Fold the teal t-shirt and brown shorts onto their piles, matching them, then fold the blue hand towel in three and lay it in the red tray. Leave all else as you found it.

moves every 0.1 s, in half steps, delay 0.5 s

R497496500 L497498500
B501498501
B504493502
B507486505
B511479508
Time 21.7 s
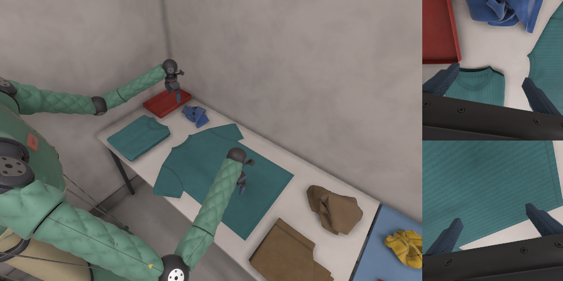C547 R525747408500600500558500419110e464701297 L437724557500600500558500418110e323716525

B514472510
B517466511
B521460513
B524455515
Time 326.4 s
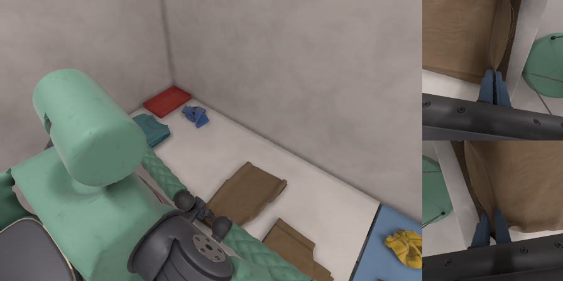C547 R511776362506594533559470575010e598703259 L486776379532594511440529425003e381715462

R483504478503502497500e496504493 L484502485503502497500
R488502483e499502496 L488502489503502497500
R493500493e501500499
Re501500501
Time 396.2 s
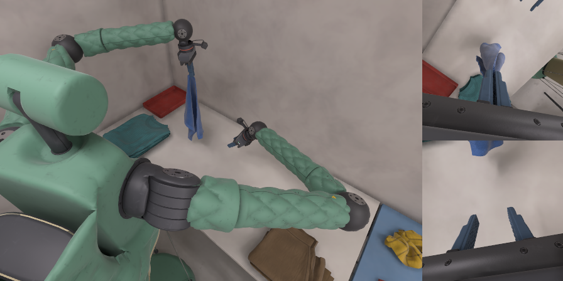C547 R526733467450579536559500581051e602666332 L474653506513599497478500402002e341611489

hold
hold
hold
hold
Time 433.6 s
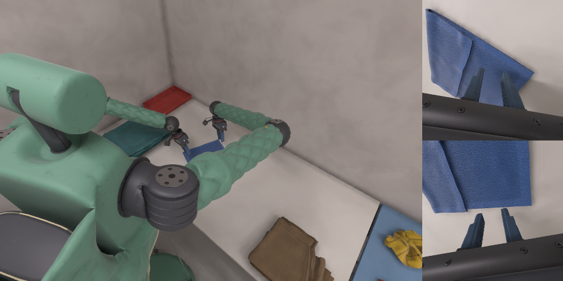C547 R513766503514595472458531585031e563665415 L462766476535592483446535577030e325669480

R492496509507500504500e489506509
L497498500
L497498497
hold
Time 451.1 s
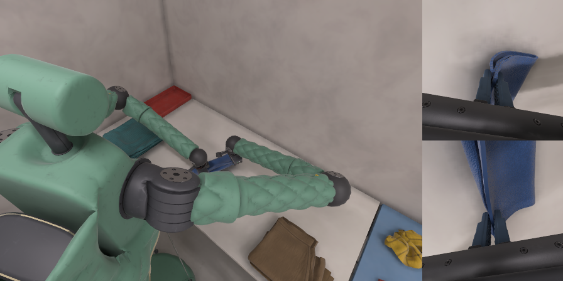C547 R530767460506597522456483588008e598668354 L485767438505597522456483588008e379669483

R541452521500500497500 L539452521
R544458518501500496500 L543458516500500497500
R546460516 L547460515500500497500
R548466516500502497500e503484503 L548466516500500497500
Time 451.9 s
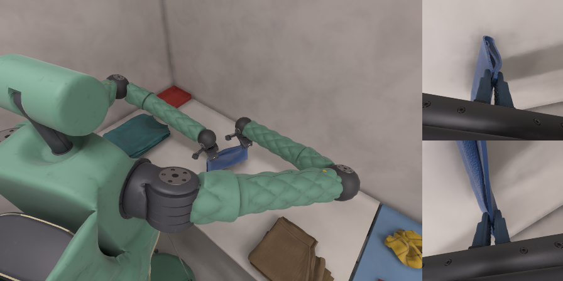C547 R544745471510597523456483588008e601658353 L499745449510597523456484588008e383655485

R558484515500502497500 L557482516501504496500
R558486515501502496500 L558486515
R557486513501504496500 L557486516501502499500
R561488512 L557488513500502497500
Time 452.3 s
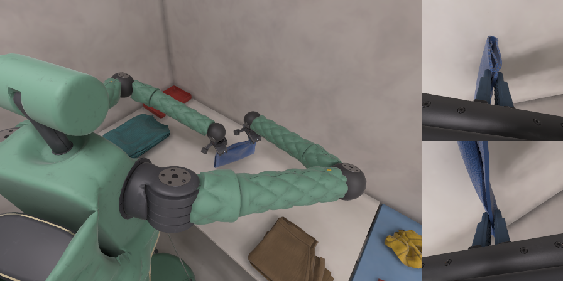C547 R556740475512597523457484589008e602654351 L511740454512597522457485589008e390653484

R560488510500502497500 L557488513500502497500
R561490509 L558490512500504497500
R558492509500502497500 L557492510
R547494506 L545496508
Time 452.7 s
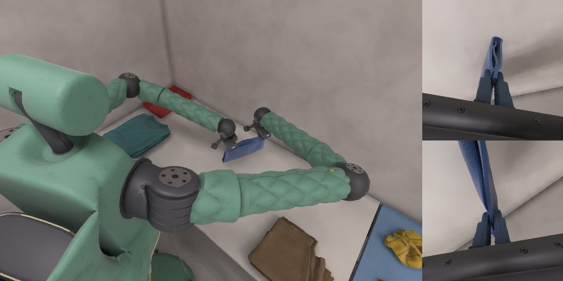C547 R569737479514596523458485589008e603652350 L524737458514596523458485589008e399652482

R530494504501502499500 L530496504501502499500
R513494501 L511496503
hold
hold
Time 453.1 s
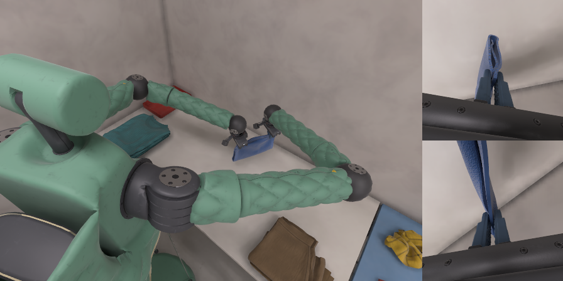C547 R583735481515596522459486590008e603651349 L538735461515596522460486590008e409652478

hold
hold
R500498497
R500498497
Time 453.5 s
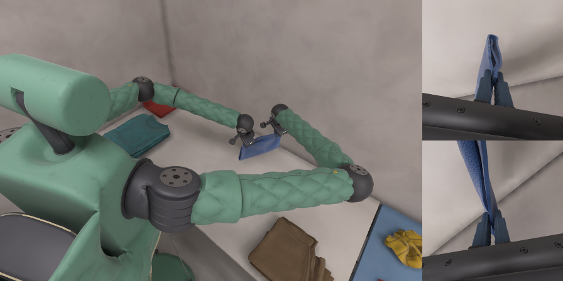C547 R591735483516596522460486591008e603651348 L545735462516596522460486591008e415652475

R500498497 L497496497
hold
hold
hold
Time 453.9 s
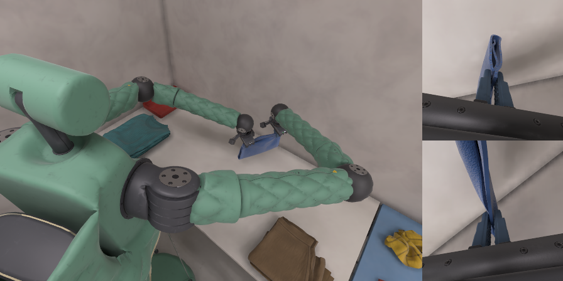C547 R591734483517596523460486591008e603651348 L545735462516596522460486591008e415652475

hold
hold
hold
hold
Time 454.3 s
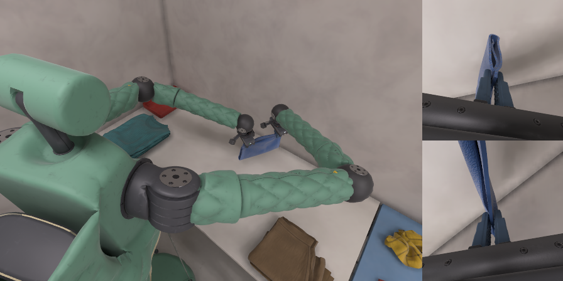C547 R591735482516596522460486591008e603651348 L545735462516596522460486591008e415652475

hold
B501503504
B504511518
B508521535
B510528547
B511532551
B511530547
B509523536
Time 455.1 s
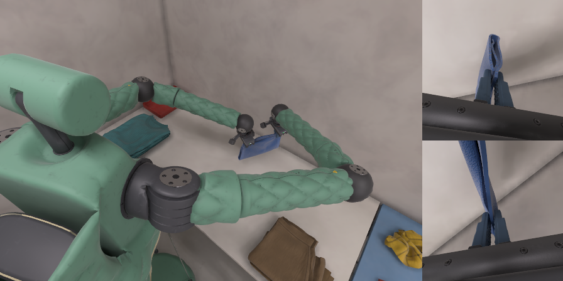C547 R590735483516596523460485590008e603651349 L545735463516596522460486590008e414652475

B504511519
L517498486501500501500 B503504510
B506504513
R503500503500500500500 L501500501 B512506521
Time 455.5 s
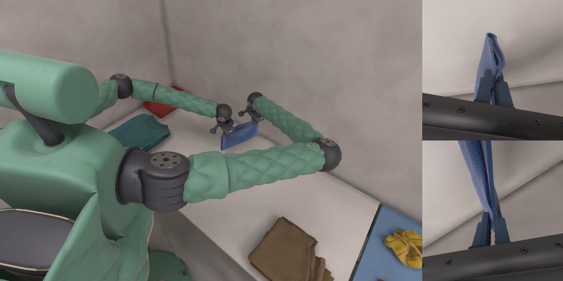C547 R557735513513596524448486584008e587651382 L514735487513596524448486585008e382652481

Re486504529 B517509528
R475496515 B522512535
B524514539
B524514539
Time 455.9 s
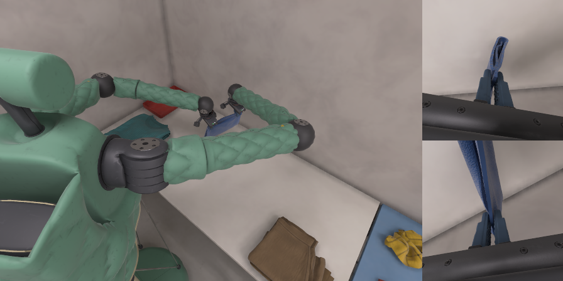C547 R537734526512596525443486581008e578650397 L497734497512596525443486581008e368652483

B524514538
B521512534
B517510529
B512507521
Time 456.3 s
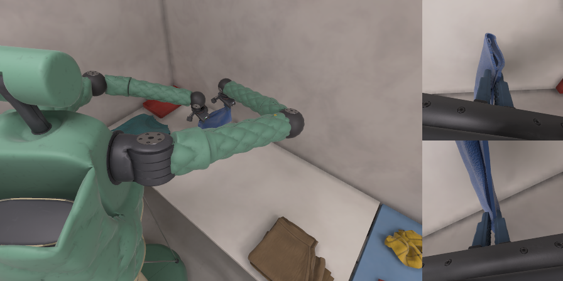C547 R518735546509596526436486575008e567650423 L480735513509596526436486575008e349653488

B508504513
hold
hold
hold
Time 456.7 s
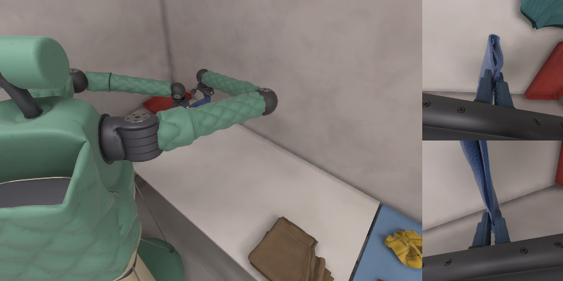C547 R487735569507596527428486568008e552650450 L453734532507596527428486568008e328652492

hold
hold
hold
hold
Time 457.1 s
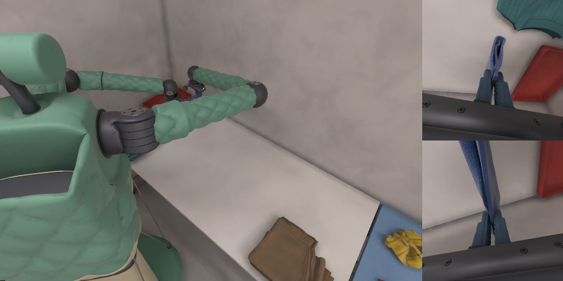C547 R475735577506596527425486565008e545650461 L443735538506596527425486565008e320652493

hold
hold
hold
hold
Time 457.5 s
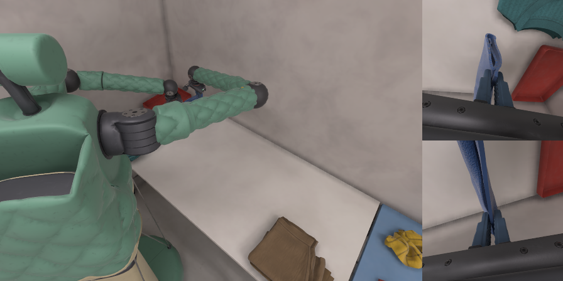C547 R476735576505596527425486565008e544650461 L443734538505596527425486565008e319652493

R497496497 L497496497
hold
hold
hold
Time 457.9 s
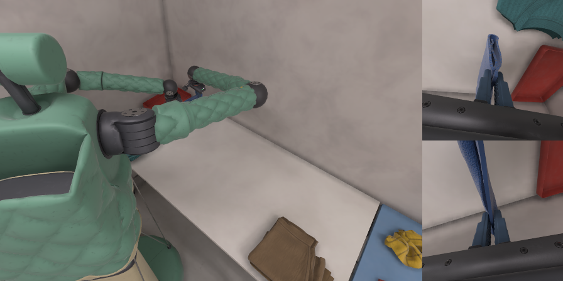C547 R475735576506596527425486565008e544650461 L443735538506596527425486565008e319652493

hold
hold
hold
hold
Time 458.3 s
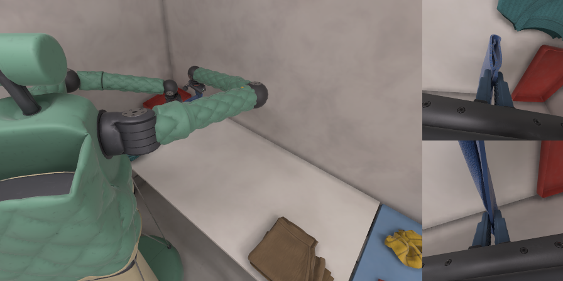C547 R475735576505596527425486565008e544650461 L443735538506596527425486565008e319652493

hold
hold
hold
R497496500 L496496499
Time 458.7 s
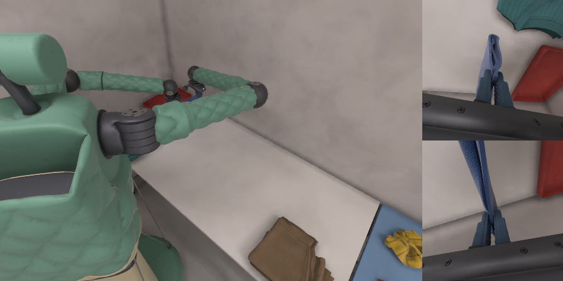C547 R475735576505596527425486565008e545650461 L443735538506596527425486565008e319652493

R490494510 L487496510
R479492524503500500500 L479494524503498500500
R468492539504500501500 L470492537503496500500
R460492547504500501500 L461490546504496501500
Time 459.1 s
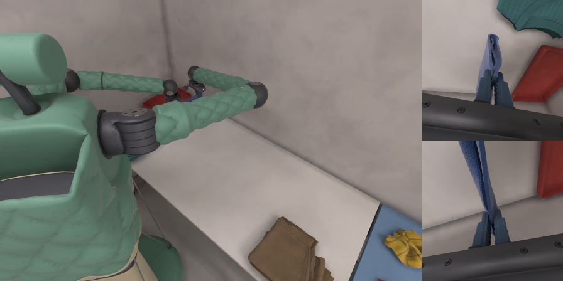C547 R475735576505596527425486565008e544650461 L443735538506596527425486565008e319652493

R458490552504500501500 L457492550504496501500
R457490550506500500500 L457492550506496500500
R457492550507500501500 L457492550506496500500
R458492549506498503500e446516548 L458492549504496501500
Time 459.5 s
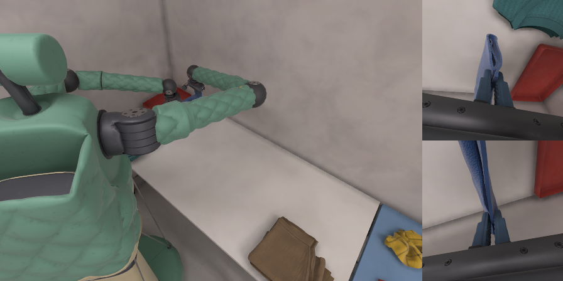C547 R473734579505596528425485565008e542651463 L441734541505596528425485564008e318652493

R457492550506498503500e441510552 L456494549504496501500
R456492552507500501500 L456494549506496500500
R454496550507500501500 L456496549504498501500
R454496550506500503500 L454496550506498503500e506502500
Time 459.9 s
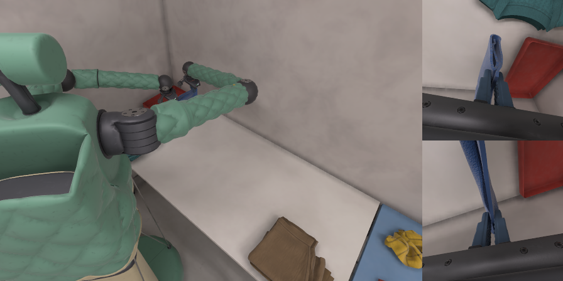C547 R465734591504595531426483564008e534653472 L432733553504595531423483562008e313651493

R456496549506500503500 L453498549506500503500e506502500
R457496547507500501500 L456496546506500503500e504506499
R454496547507500501500 L454498547506500503500e507510498
R453498549506500503500 L454498547506500503500
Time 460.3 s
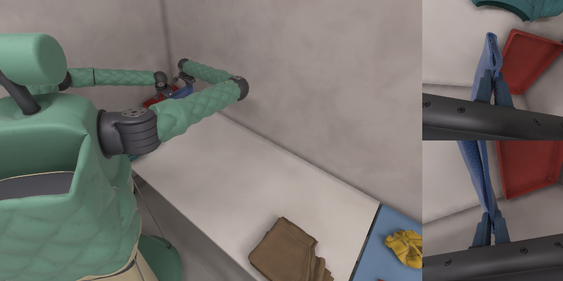C547 R456733602503594534426479563008e525654480 L423733564503594534421481559008e309650493

R454496547506502503500 L453498546506500503500
R453498546506502503500 L451500545506500503500
R451500545507500504500 L450502543504500504500
R450502543507500504500 L450502543504500504500
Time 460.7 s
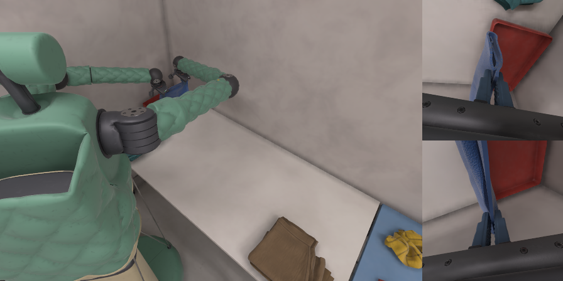C547 R446733614501593538426475563008e515656488 L414733576501593537422477558008e306649493

R453506540506500503500 L450506540504500504500
R450510540506500503500 L448512542506500506500
R451516539506500506500 L453518538506500506500
R453522538506500506500 L455524535506500506500
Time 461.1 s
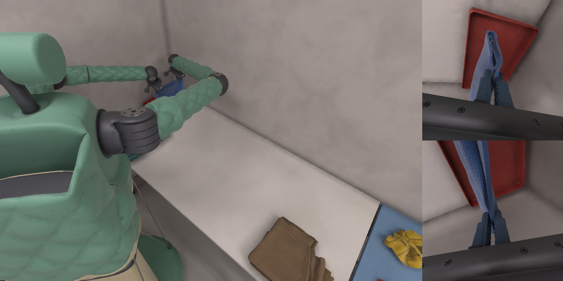C547 R436734625499591541427472563008e502659495 L404734587499591541422474557008e303649493

R459534530506500506500 L459534530506500506500e537530499
R466542523507500504500 L466542523506500506500
R479536513506500503500 L479536513
R486524506 L487526504503500503500
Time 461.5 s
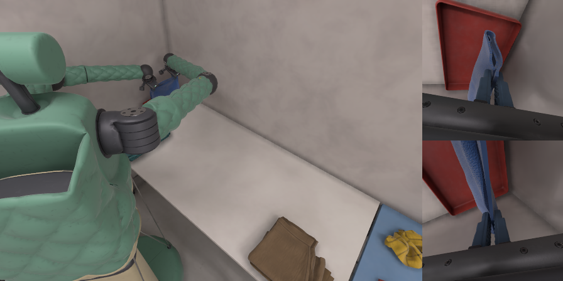C547 R425736635497590544428467561008e489661501 L393736597496590544423469557008e302650493

R497508500 L493510499
R497498497501500501500
hold
hold
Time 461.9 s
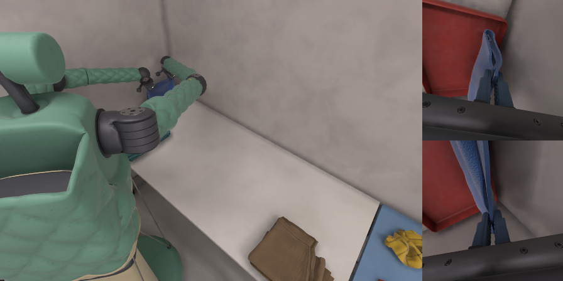C547 R417744643493588547429462560008e476667504 L384744605493588547425464555008e303653492

hold
hold
hold
hold
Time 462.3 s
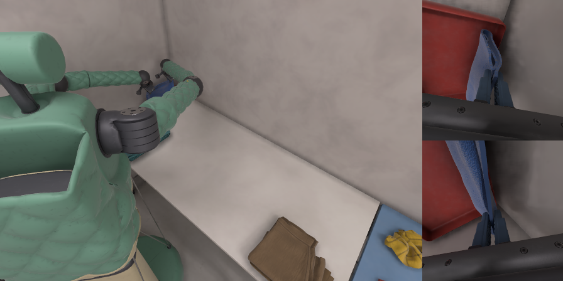C547 R415749644492588548430461560008e472669504 L383748606492588548425463555008e304656492

hold
hold
hold
R499494496
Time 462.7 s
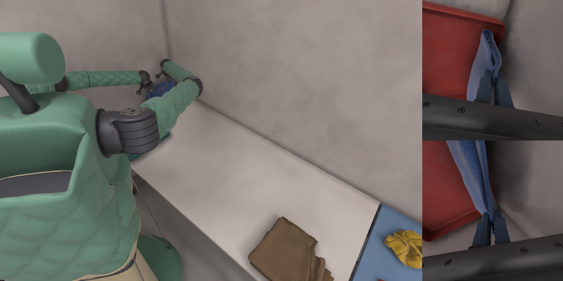C547 R415749644492588548430461560008e472669504 L383748606492587548425463555008e304656492

hold
hold
hold
hold
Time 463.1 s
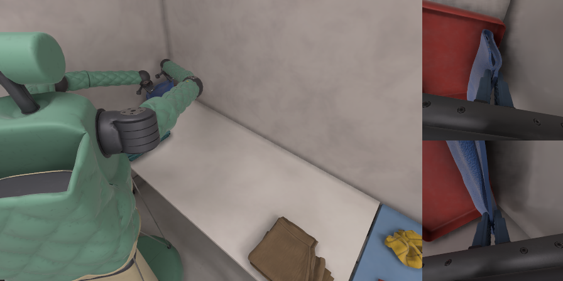C547 R415749644492587548430461560008e472669504 L383748606492587548425463555008e304656492

R494496500 L494500500
R492500506503500500500 L492504506501500501500
R492508506504500501500 L490510507
R496514501503500503500 L494514503503500503500
R506512491503500503500 L506514491
R515510484503500503500e480512503 L515510481503500503500
R522508480e487512499 L519508477
R519506480501500501500e486518497 L521510478501500501500
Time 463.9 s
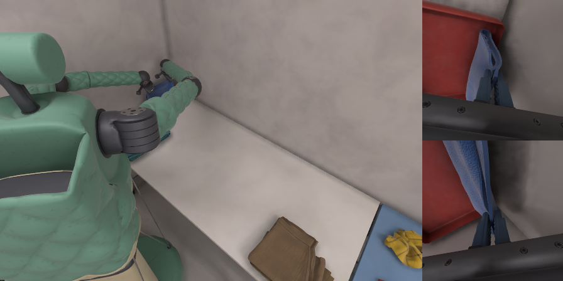C547 R414749645491587548430460559008e470669504 L382750607491587548425462555007e305657492

R517510480501500501500 L518512478501500501500
R517512480501500501500 L517512480
R517510480501500501500 L515510481501500501500
R519510480 L515512481
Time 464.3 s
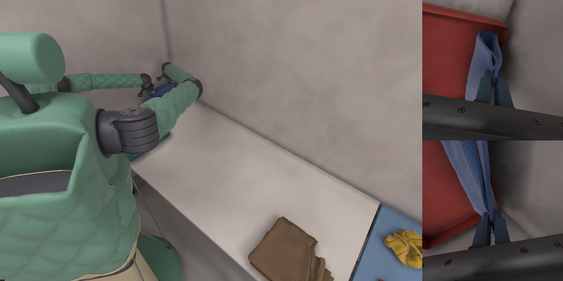C547 R416754644490586550431458559008e472671503 L384753606490586550426460554008e306658491

R518510481501500501500 L517512480501500501500
R515514481503500503500 L517514480
R515516481 L515516481500500503500
R517516483 L515516481
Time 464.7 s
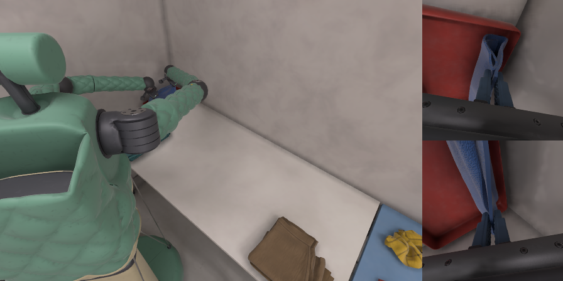C547 R420757640489586550431457558008e478673501 L388757602489586550426459554007e308660491

R514514486 L515518481501500501500
R512516484501500501500 L512518484
R512518484 L511518486501498501500
R514520486503500500500 L511518486e545524494
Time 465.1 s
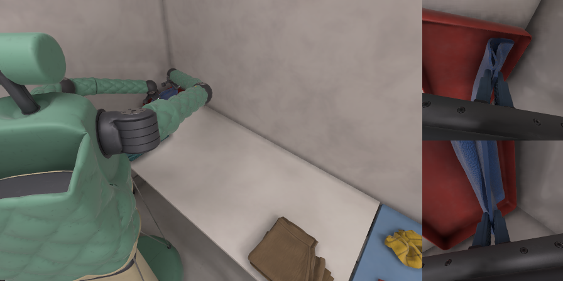C547 R424761637488585551432455558008e484675498 L392760599489585551427458554007e311662491

R510518487504500501500 L511520486501500501500
R510520487 L510522487503500503500
R510522487 L507524487
R508522489 L507522487
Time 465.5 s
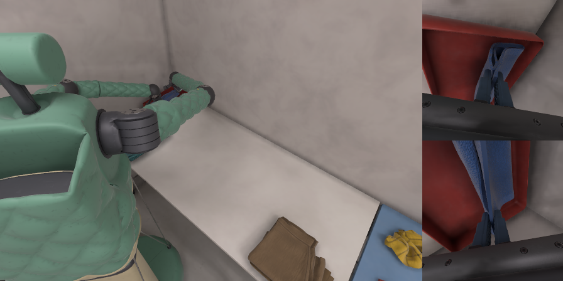C547 R428765634487585551432455558008e487677496 L396765596488585551427457554007e314665490

R504516493501500501500 L504516493
R500510494 L503510494
R500504494 L500504494
hold
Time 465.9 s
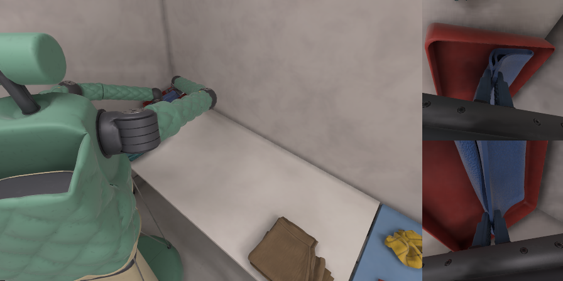C547 R431771632486584553432453557008e490680494 L398771593486584552428455552007e318668490

hold
hold
R503494494501500501500 L501496493501500501500
R504494493503500503500 L506496491504500504500
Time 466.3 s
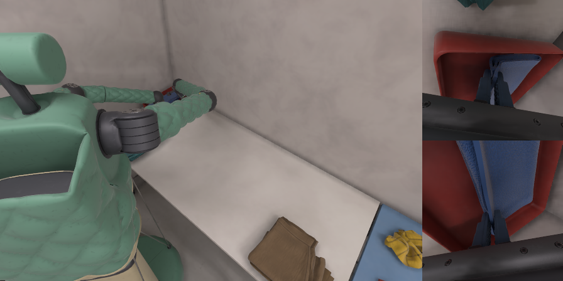C547 R432775631486584553433453557008e490682493 L399775592486584552428455552007e320671489

R507496493504500504500 L507496493504500507500
R508496491506500506500 L506496491503500506500
R508494491504500504500 L506496491504500504500
R504494493504500504505 L504496493504500504505
R500494494e478506509 L503494494
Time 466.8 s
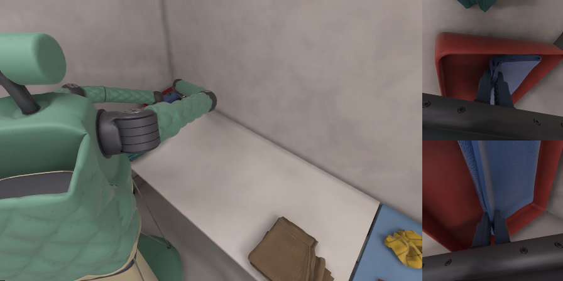C547 R432775630485583553433452557008e490682492 L400775592486584553428455552007e320671488

R499496496500500500510 L497494497500500500510
R496492499 L496494499500500500500
R496492499500500500508 L496494499500500500508
R496492499
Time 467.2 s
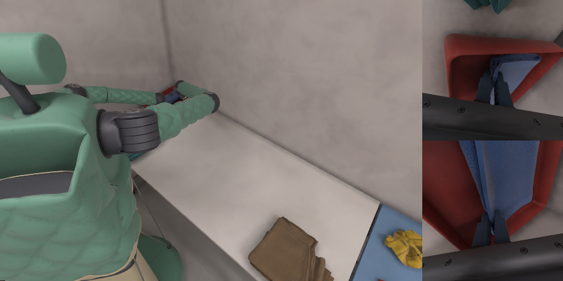C547 R434775629483581556435448555008e494683490 L401775591483581555430450551007e323671488

L497494497
hold
R499492496
R503488491 L504490493
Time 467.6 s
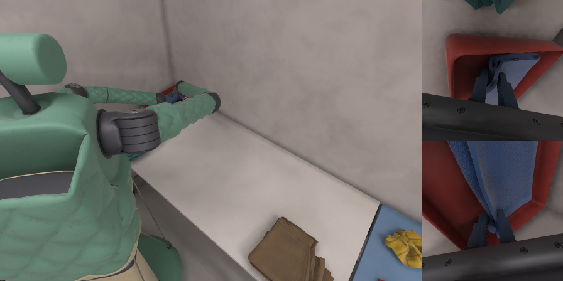C547 R434775629482581556435447555018e494683490 L401775591482581556430449551017e323671488

R507482484 L507482487
R514474480 L512474481
R514468477 L515470479
R514464477 L515466479
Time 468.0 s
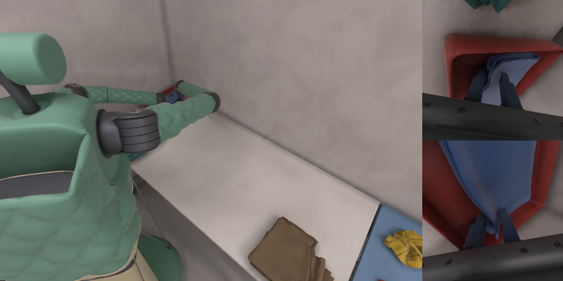C547 R434775630481581556435447555026e494682490 L401774591482581556430449551025e323671489

R512464479 L511464477
R508462480 L508462480e513488504
R507462481 L508462483
R507462481497500497500 L508460483497500497500
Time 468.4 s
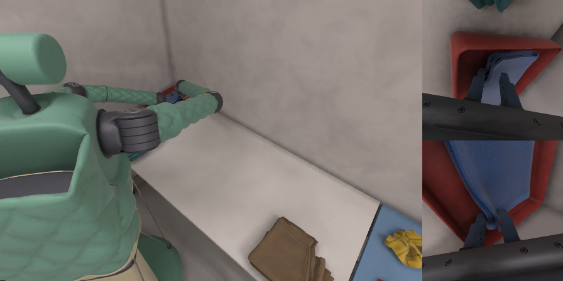C547 R436772627482581556435447555026e499681489 L403772589482581556430449551025e322669489

R507462481491500494500 L507462481491498494500
R505460480489498492500 L504460482489498492500
R505460480487498490500 L504462482487498490500
R505462480486498492500 L503462483487498490500
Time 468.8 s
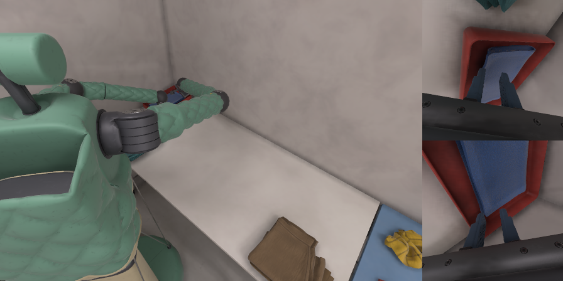C547 R439765623482581556435447555026e506678486 L406765585482581556430449551025e320664491

R501458482486498492500 L505462480487498490500
R501460482487498490500e479478522 L503462483487498490500
R500462483487498490500 L501460484489498492500
R498466487490498493500 L500468486490500493500
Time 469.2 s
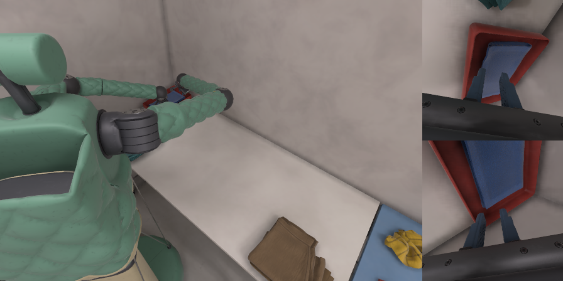C547 R440757620484584552433452557026e510673485 L408757582484584552428454553025e316660492

R498476490493500496500 L500478489493500496500
R500486494497500497500 L497486494
hold
hold
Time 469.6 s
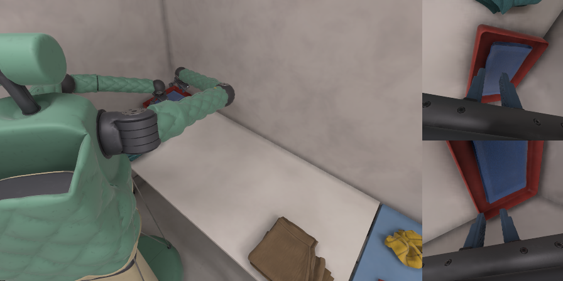C547 R442749616489590543430463560026e512667487 L409749578490590543424465555025e311657492

hold
hold
hold
R496494496
